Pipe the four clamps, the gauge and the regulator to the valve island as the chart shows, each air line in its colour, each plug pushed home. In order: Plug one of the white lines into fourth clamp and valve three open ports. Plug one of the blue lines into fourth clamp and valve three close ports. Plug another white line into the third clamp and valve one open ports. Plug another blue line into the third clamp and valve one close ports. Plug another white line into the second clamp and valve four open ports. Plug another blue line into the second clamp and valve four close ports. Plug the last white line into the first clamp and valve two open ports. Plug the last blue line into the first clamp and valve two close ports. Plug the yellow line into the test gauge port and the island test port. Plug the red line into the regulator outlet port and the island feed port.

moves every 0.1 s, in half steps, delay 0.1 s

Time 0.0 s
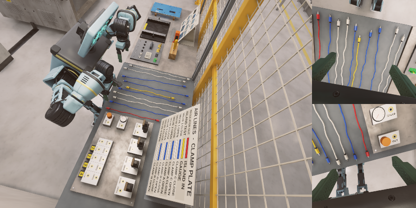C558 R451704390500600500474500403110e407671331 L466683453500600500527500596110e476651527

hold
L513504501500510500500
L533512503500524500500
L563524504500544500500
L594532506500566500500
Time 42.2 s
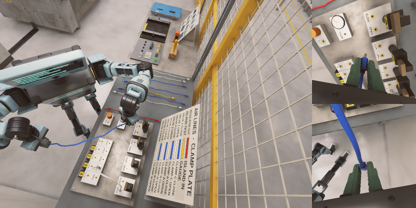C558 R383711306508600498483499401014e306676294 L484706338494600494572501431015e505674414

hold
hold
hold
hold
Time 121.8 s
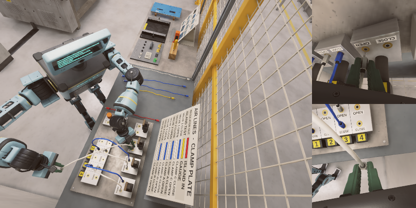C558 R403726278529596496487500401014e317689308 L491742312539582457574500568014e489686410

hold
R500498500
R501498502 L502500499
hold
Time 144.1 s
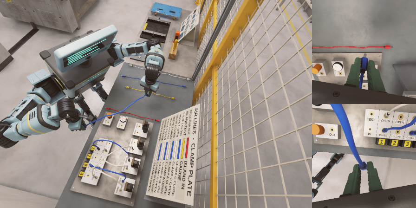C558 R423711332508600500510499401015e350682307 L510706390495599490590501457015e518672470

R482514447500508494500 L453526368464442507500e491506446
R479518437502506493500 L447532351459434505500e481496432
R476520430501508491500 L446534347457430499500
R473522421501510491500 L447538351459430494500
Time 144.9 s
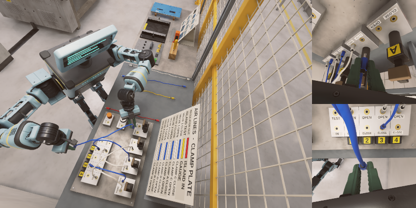C558 R413719303519598499498500400015e331692309 L490721336522584450591500541014e505672437

R474522418498510490500 L515562465497470499500e470528447
R475522426497508492500 L523568470500474500500
R479518437500508494500 L524564474499478498500
R486512456500506496500 L521554482499484498500
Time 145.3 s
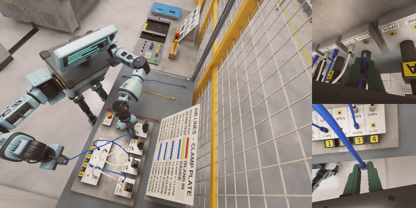C558 R407724285526596497491500400015e324695312 L491733327534582455579501561014e498678425

R491508471499504496500 L515536488500490500500
R497502486 L509518495500494500500
R498500494
L500500500
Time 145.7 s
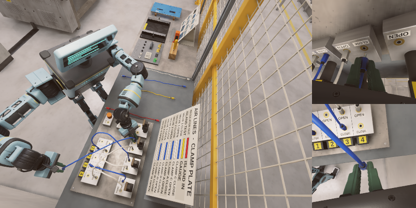C558 R404726278529596496487500401015e323696312 L494742324539582458573500568014e496684421

hold
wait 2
R501500502
R501500504
hold
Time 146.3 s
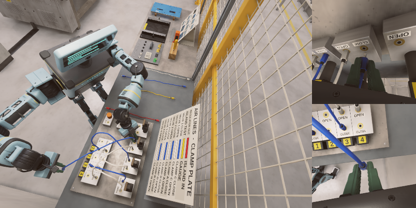C558 R404726278529596496487500401015e323696312 L494742324539582458573500568014e496684421

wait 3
L497502499
L492502496
L490504495
L492506496
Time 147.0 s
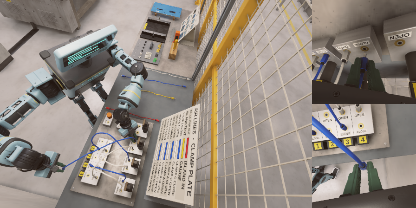C558 R404726278529596496487500401015e323696312 L494742324539582458573500568014e495684421

L497510499
L500512500
L500512500
L500512500
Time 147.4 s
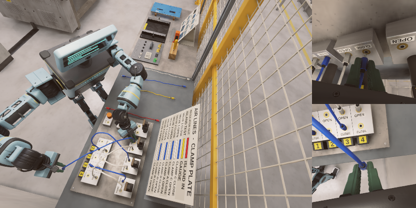C558 R404726278529596496487500401015e323696312 L493744324539582458573500568014e495685420

L500512500
L500514500
L500518500e497500497
L499518498e497500497
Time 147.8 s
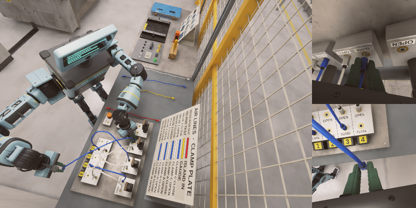C558 R404726278529596496487500401015e323696312 L493745324540581458573500568014e495686420

L499516498e499506496
L499520498
L499524498
R501502497 L499526498
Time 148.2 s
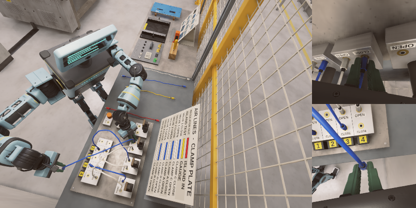C558 R404725279529596496487500401015e323697312 L493747324540581458573500568014e494686420

L499528498
L499528498
L499532498
L501502497503500501500
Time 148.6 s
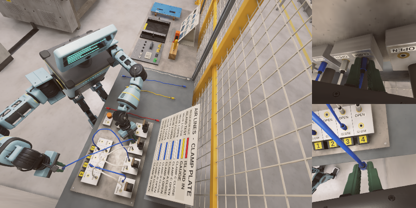C558 R404725279529596496487500401015e323697312 L493748324540581457573500569015e495686419

hold
hold
hold
hold
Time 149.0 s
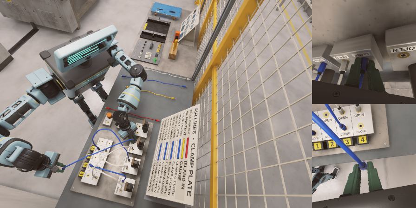C558 R404726278529596496487500401015e323697312 L493748324540581458573500569014e495687419

hold
hold
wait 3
R502502499499500498500 L500500500500500500510
R504502499500500496500 L500500500500500500509
